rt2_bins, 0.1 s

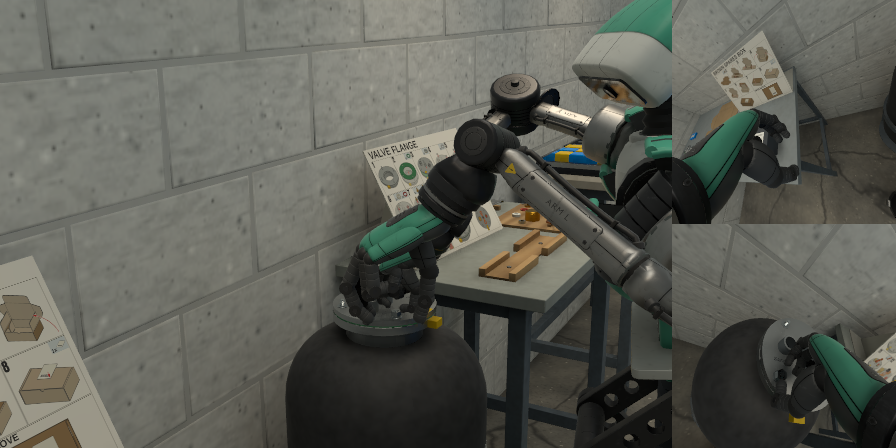R 474 -84 35, 0 2 -100, 90 -44 -1, 13, tips 17 27 106, 17 67 108, 6 43 74, -10 40 65, -22 40 59. L 339 399 231, 0 -1 -100, -99 -17 1, 44, tips 15 -17 125, 24 -76 125, 6 -77 125, -10 -40 66, -22 -39 60. Base. Camera 100 1230 567, 34 -91 -26, -94 -34 -3

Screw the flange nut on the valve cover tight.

0 128 128 126 128 128 165 221 128 128 128 128 128 128 128 128 128 128 128 128 128 128 128 128 128 128 128 128 128 138 128 128 128 128 128 128 128 128 128 128 128 128 128 128 128 128 128 128
